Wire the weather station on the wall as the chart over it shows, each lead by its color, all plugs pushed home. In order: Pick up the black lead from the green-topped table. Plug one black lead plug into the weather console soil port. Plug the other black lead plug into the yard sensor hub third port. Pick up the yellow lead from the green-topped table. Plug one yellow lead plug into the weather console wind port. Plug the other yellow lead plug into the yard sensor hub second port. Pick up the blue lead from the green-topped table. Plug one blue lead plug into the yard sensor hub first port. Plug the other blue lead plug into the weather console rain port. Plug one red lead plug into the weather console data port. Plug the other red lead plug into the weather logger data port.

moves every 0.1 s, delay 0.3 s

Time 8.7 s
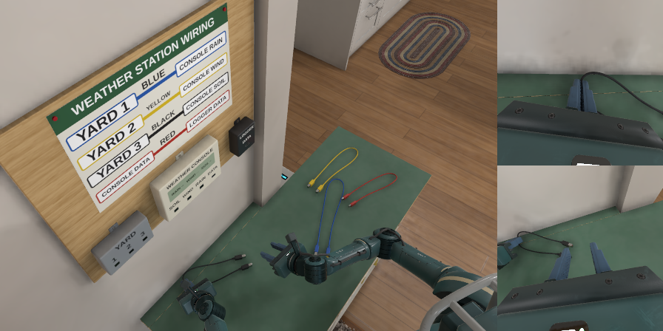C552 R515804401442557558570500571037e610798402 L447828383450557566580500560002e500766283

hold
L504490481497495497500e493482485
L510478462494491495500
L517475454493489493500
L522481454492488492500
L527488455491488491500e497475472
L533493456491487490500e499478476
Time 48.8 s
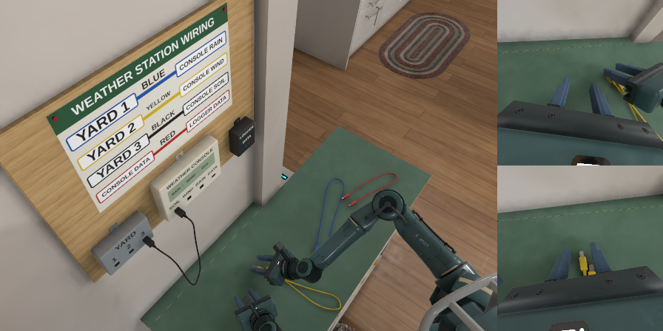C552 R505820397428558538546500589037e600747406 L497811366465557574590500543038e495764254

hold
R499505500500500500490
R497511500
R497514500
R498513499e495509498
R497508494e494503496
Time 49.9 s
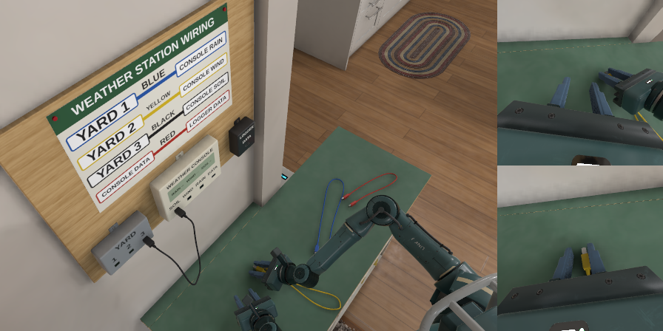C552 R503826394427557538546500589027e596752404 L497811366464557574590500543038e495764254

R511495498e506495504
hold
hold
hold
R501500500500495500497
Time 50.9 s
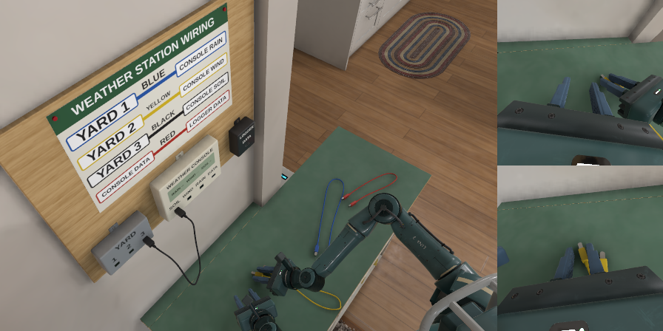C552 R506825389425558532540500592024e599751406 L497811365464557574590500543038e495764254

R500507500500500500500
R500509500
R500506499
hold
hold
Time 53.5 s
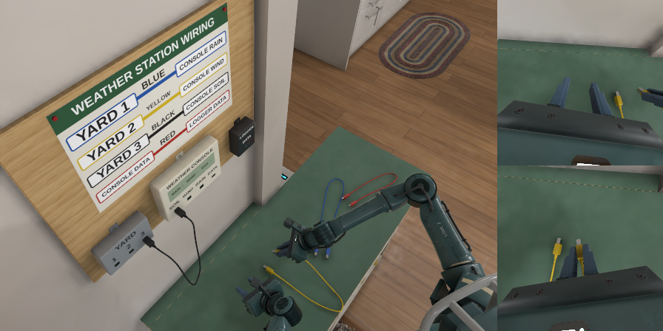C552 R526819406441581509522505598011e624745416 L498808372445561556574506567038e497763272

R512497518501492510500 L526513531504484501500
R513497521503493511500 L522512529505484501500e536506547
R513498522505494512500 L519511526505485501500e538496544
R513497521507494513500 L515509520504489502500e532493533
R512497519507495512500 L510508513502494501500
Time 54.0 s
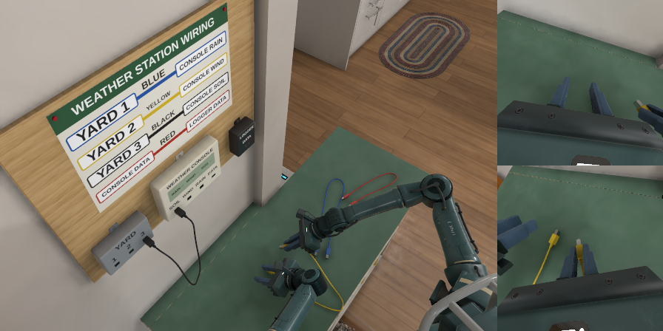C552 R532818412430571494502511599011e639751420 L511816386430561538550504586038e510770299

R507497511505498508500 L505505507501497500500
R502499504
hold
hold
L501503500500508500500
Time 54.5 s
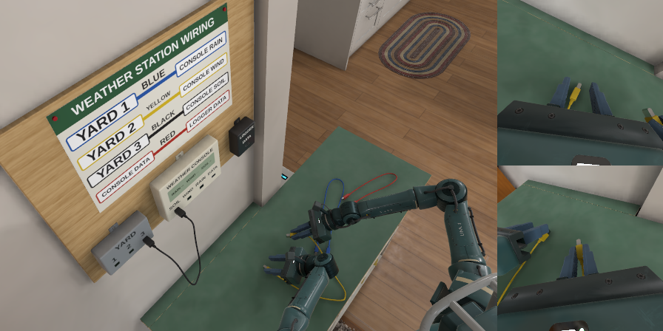C552 R538817421418557495494500600011e652758420 L517820395424558529536500593038e524769314

L501505499500516500500
L501506498500518500500
L503507498500516500500
L502510498500510500500
L500513499
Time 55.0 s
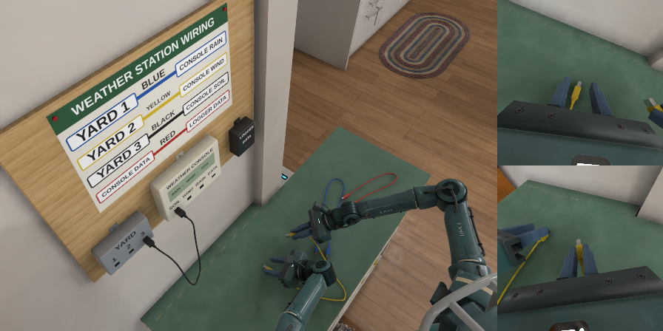C552 R538817421418557495494500600011e652758420 L517822394429558541550500587038e520768311

L500514500500501500500
L501510501
L500505500
hold
hold
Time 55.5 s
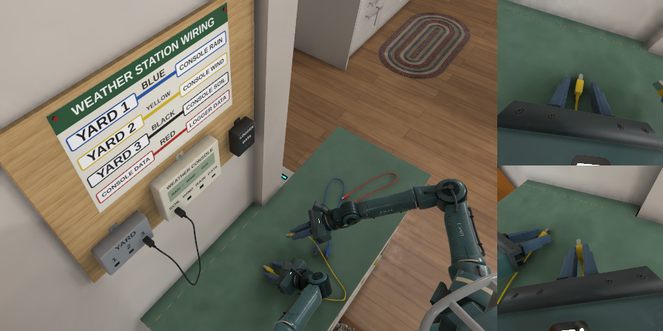C552 R538817421418557495494500600011e652758420 L518828394435557549560500580038e516770307

L500503500500500500462
L500502500
hold
hold
hold
hold
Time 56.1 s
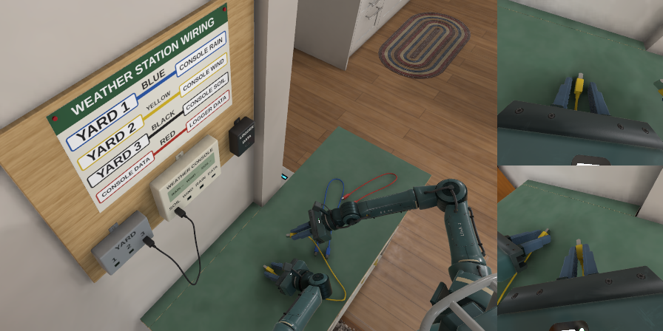C552 R538817421418557495494500600011e652758420 L518828394435557550560499580026e516771307

hold
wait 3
R493482497499500500500 L492482493
R486466494497500501500 L485463487501499498500
R483464491492502503500 L484458485505500495500e477474474
R483473491487504506500 L485465485508501492500e476480468
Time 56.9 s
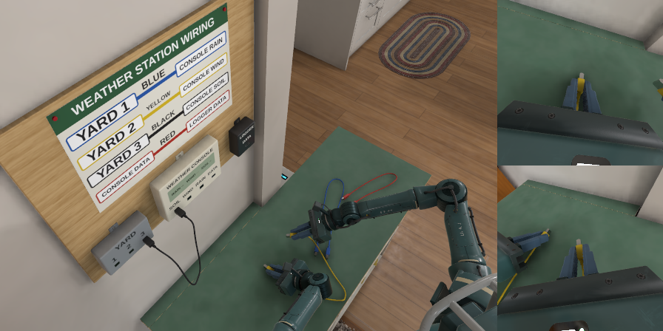C552 R538817421418557495494500600011e652758420 L518828394435557550561499580012e516771307

R481476491484505507500 L484468484510501491500e476487464
R479476490483506507500 L483468483511501491500e479489461
R477475488483506507500 L482467480512500490500e480490457
R476475487484506507500 L482466478512500490500e483490455
R476474486484506507500 L481465477512500491500
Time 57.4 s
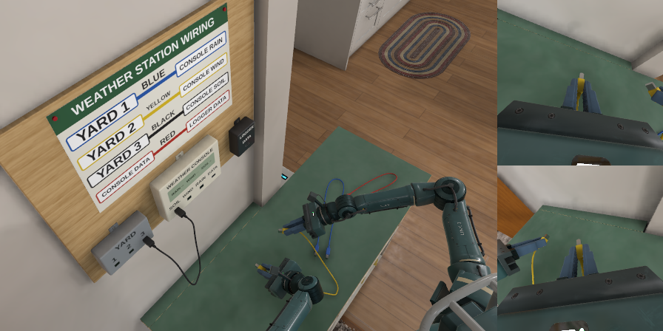C552 R529801417414549489498518598011e649755420 L510809386441558556560485578012e504761292

R476475485483506506500 L481465476512500491500
R476471484483506506500 L480463476513499490500
R476470482484506505500 L479462475514499489500
R476468482484506505500 L479460474515499489500e499497451
R477465481483506505500 L478459474515498490500e502495454
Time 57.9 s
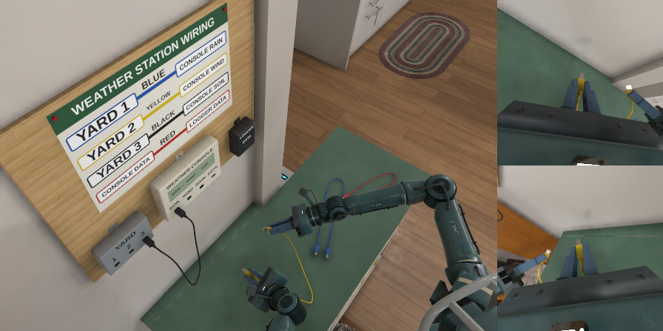C552 R516787409407534486505549587011e640751420 L500790374452553569555457572012e496756267

R478463481483506504500 L477459476515498489500e505495460
R479461481484506504500 L475459477515498489500
R479460480484506504500 L472459478515498489500
R480459480484506504500 L471459480514499489500
R481457481484505504500 L469459482514499489500
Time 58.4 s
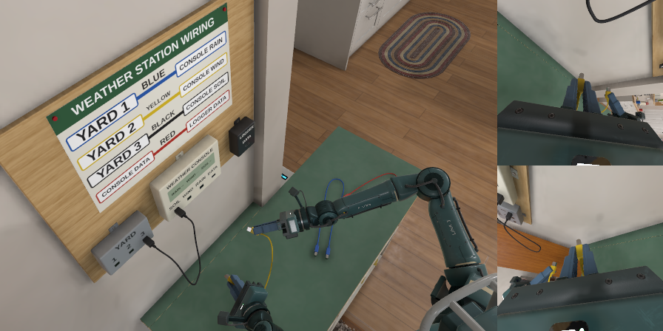C552 R503768399403521488508574566011e627732413 L489768360459541581541429557012e496754242

R481456482484505504500 L467459484514499489500e506494483
R481457484484506504500 L466460486514500489500e504495490
R481457486485506504500 L464460488514501490500
R480458488484506504500 L464462491515502490500
R480460491483506504500 L465463494515503490500
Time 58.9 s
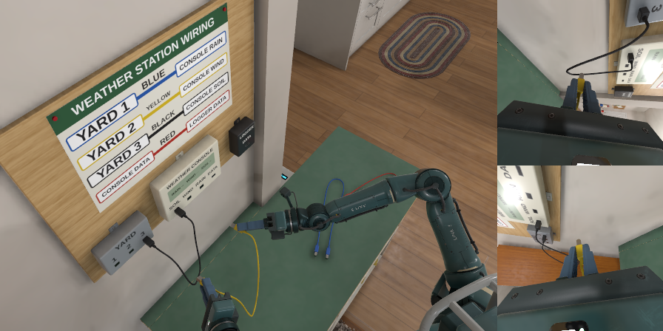C552 R492745388401510493507592540011e618718402 L472745349465526590522409535012e499753228

R480464496483506504500 L468466496515503491500
R482472500485506504500 L475472499514503492500
R490483501491504503500 L485484501509502495500
R497495500497502501500 L495495501
hold
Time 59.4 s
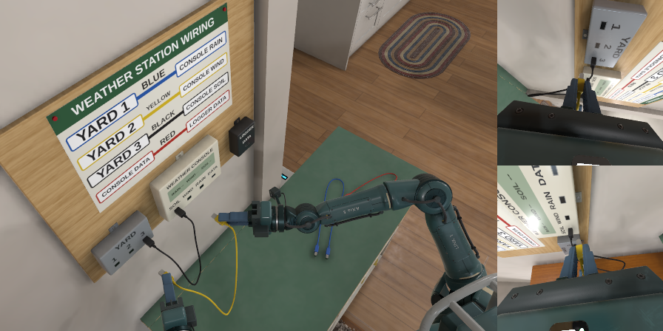C552 R481723382400502503503600509011e609708388 L453724344471506596505400508012e498754231

hold
hold
R500500501
hold
R500500500
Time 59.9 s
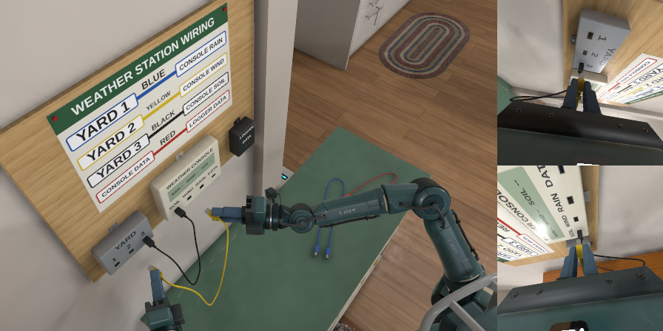C552 R479718382400500506500600500011e607706384 L449720345473500596500400500012e497755234

hold
hold
R494500505 L493499505
R485501513 L484499512
R479502517 L478501517
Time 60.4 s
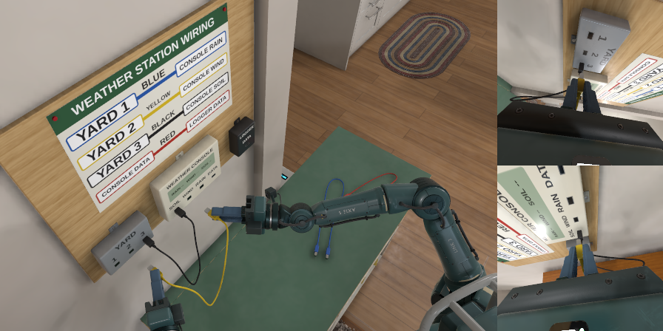C552 R479718383400500506500600500011e607706385 L449720345473500596500400500012e497755234

R479501517 L478501517
R487499512 L485500511
R495500505 L494500504
hold
hold
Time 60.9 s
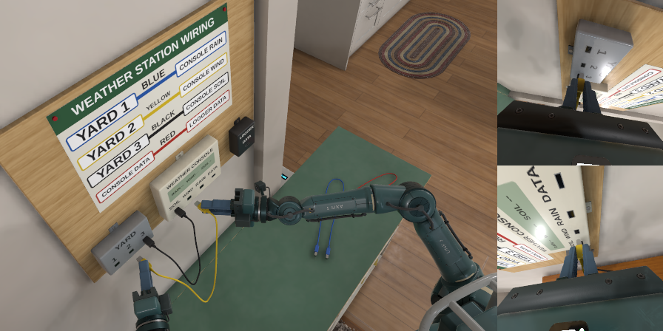C552 R471719389400501506501600500011e600713386 L441720351474500596500400500012e495755244

hold
hold
hold
R498499502 L497500502
R497499505 L495500504500500499500
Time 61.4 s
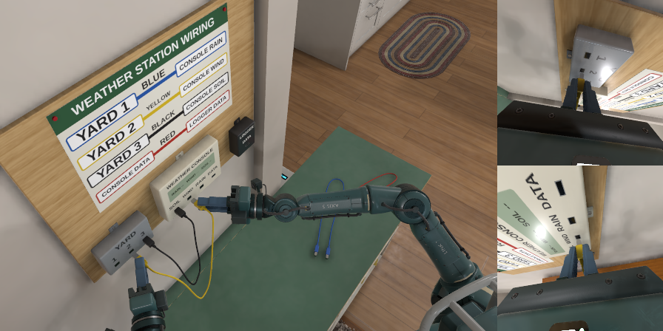C552 R469719390400500506500600500011e599714386 L439720352473500596501400500012e495755246

R496500504 L496500505
R497501502 L498499504
R497500500 L498499503
R496500500 L499500503
R496500501 L498500503
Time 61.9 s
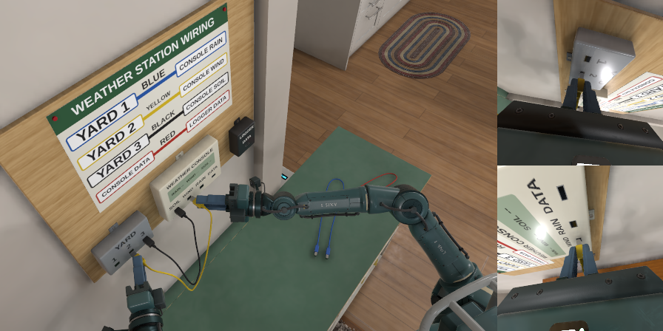C552 R468718392400500506500600500011e598715386 L438720353473500596500400500012e495755249

R497500503 L497500502
R496500503 L497500503
R496500504 L496500503
L496500503
hold
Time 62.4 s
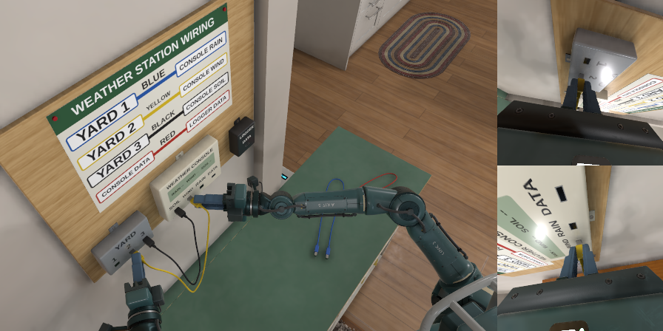C552 R467718392400500506501600500011e596717386 L437720354473500596500400500012e495754251

R498500502
hold
hold
hold
R496500505 L496502503
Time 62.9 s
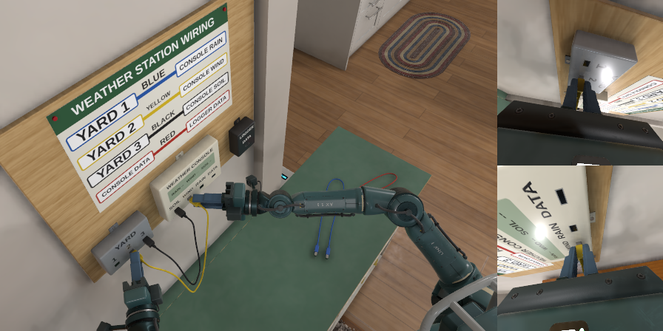C552 R466718393400501506501600500011e596718386 L436720355473500596500400500012e495754252

R495501508 L493503505
R493501511 L491504507
R492501512 L489504508
R492501511
R494501510
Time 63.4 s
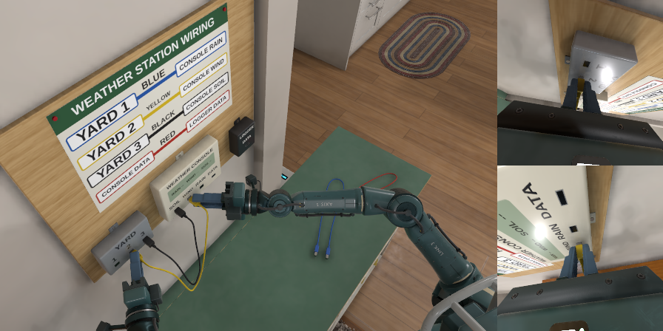C552 R466718393400501505501600500011e595719386 L436720355474500597500400500012e495754253

hold
hold
R499500504 L498502501
R502500499 L502501498
R503500499 L503500497
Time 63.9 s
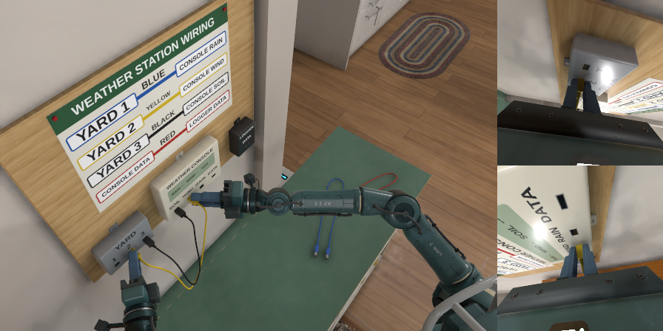C552 R465718394400501505501600500011e594720386 L435720356474500597500400500012e495754255

R503500499
hold
hold
R503500499499500500511 L502500498500501500511
hold
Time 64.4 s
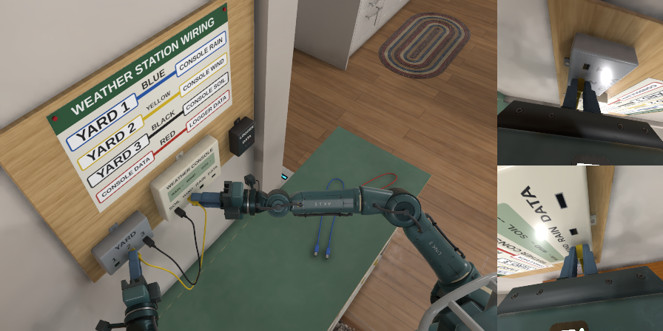C552 R465718394400500506500600500011e595718386 L435720356473500596500400500012e495754253

hold
hold
R502500501 L500501498
R506500500 L501500494
R516500500 L504500484
R528500499 L507500473
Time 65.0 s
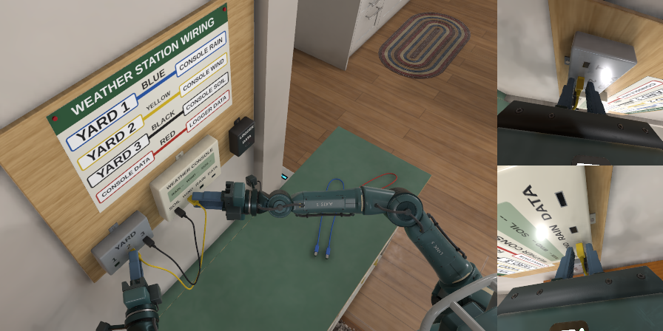C552 R466718393400500506500600499022e595718386 L435720355473499596500400499023e495754253

R538503499501500500503e536483514 L515503470499499501515
R544512499e540487517 L527509476
R544521504504498498500e541498523 L531517485495500503500
R541526510510495497500e539509528 L529522492490500507500
R537529516515493496500 L525523497486500509500
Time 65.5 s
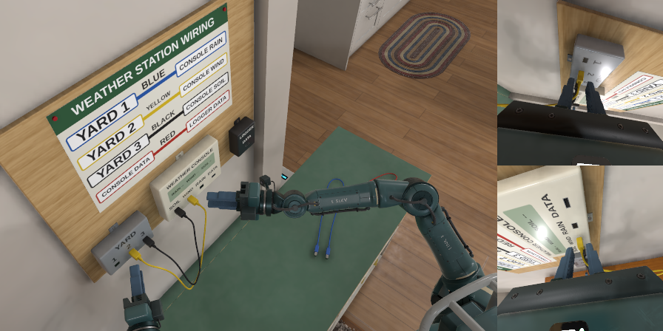C552 R477719393400500506500600500026e607712391 L439720345473500596500400500026e496756241

R535531521516493495500 L522524500485500509500
R535531525516494495500 L521525502486500509500
R534531528516495496500 L519525504488499508500
R533530530515496496500 L518524505489499507500
R532530532515497496500 L517524505489499507500
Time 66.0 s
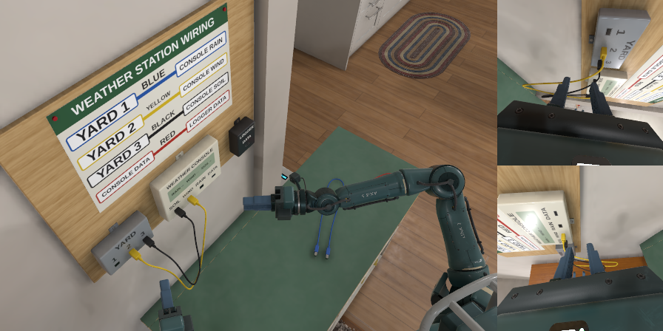C552 R500733399400505499505598520025e628718406 L454732341471514595512403519038e500755227

R532528532515497496500 L516523506489500507500e500495501
R532528533515497496500 L516523507490500506500
R532528534516497496500 L516523508491499506500
R532528535516497496500 L515523509491499506500
R531526534515497496500 L514521510491499505500
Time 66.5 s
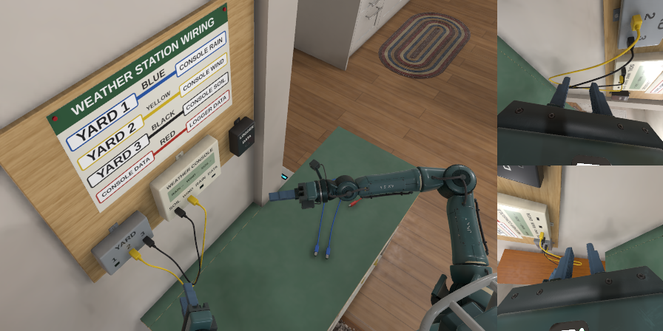C552 R518749416401513495509587548025e647736417 L464745343467530589526412539038e500754225

R532526535515497496500 L515522510491499505500
R532526535514497496500 L514522511491499505500
R531526535514497495500 L513522512491499505500
R531527535514497495500 L514523513491500506500
R532528535514497494500 L514523514491499506500e496496519
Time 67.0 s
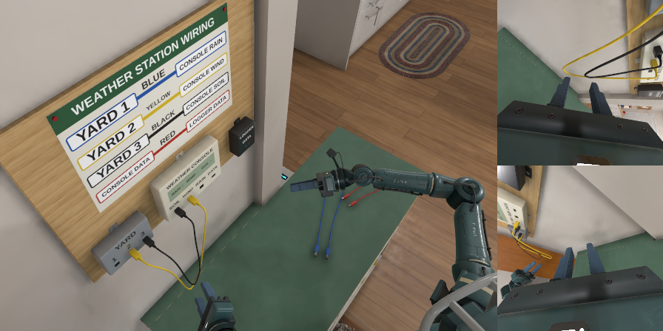C552 R536764435403523495512568572025e661754419 L472757348461541583534423554038e499754230

R532529535513497493500e509506497 L513523515491499506500
R530529534513498493500 L513522516491499506500
R530529534512498492500 L513525517491499506500
R531532534511498490500 L513526518490499507500
R531533534511499489500 L513525520490499508500
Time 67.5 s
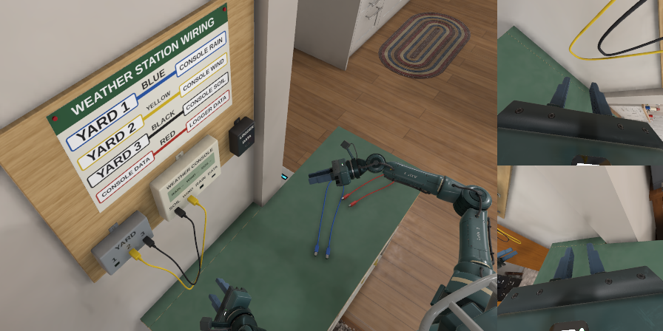C552 R553779454406534497513546588025e669761417 L480770356455550574541438567038e496753240

R530534534511501488500 L514527521489499508500
R530535533510502486500 L515528522488499508500
R529535531510502485500 L515529522488499509500
R527535529509504484500 L515529522487499510500
R523534526508505484500 L516528520487499510500
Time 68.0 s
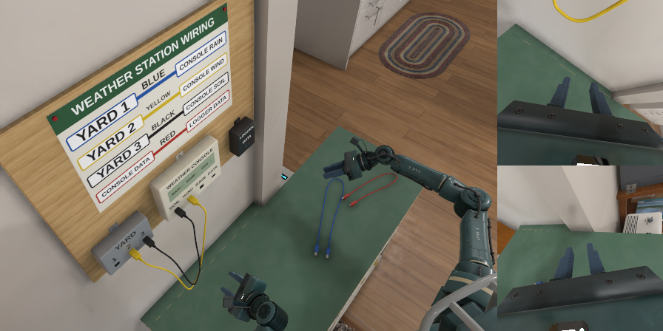C552 R570797473414551504518523596025e669763417 L487784366446556563547458577038e495754259

R519531521506504488500 L516527517487499511500e515500543
R516528515 L517526515486499511500e518500542
R511521510501501499500e494504501 L514519511489499509500e516504532
R505510505 L507510505495500504500
hold
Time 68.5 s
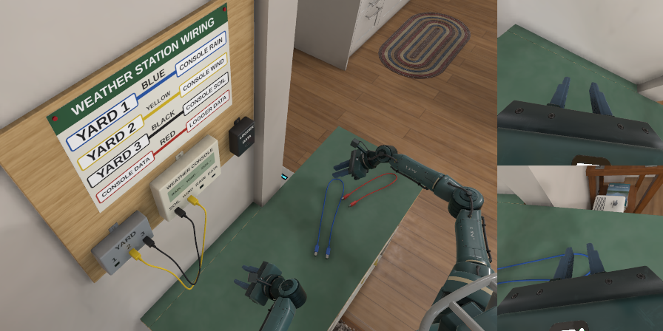C552 R584815488431570518527502596025e665765418 L495800377434558548550487585038e501755283

hold
hold
R499504498
R498508496
R499512497
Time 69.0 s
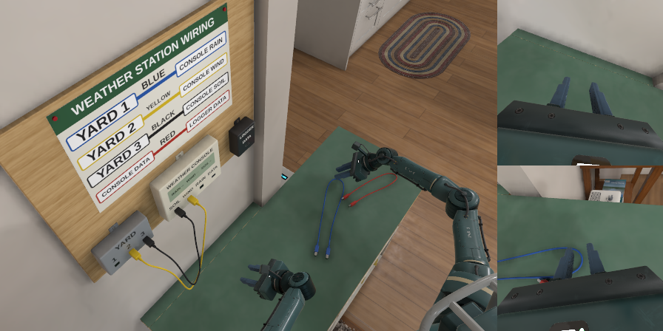C552 R586821491432571520528500596025e663766418 L499805380429557542551500586038e504757292

R500512499
R500511500
R500509500
R500505500
hold
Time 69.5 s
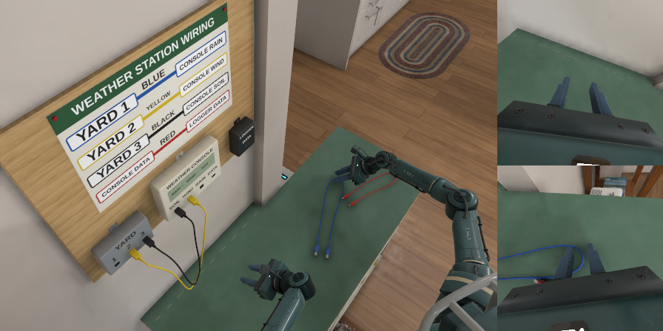C552 R586825490432571520528500596025e663768418 L499805380430557542551500586038e504757292

R500504500500500499500
hold
R500504500500500499474
R500503500
hold
hold
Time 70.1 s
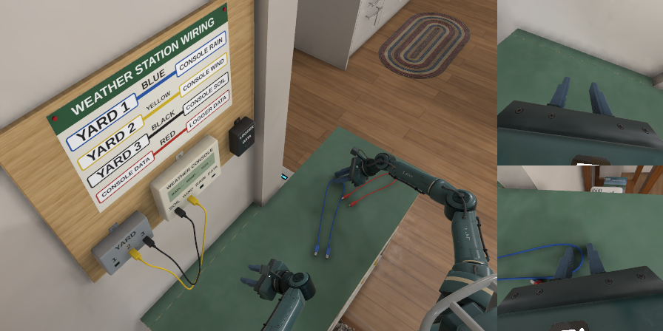C552 R586827490432570520528500596026e663768418 L499805380429557542551499586038e504757292

hold
hold
hold
hold
hold
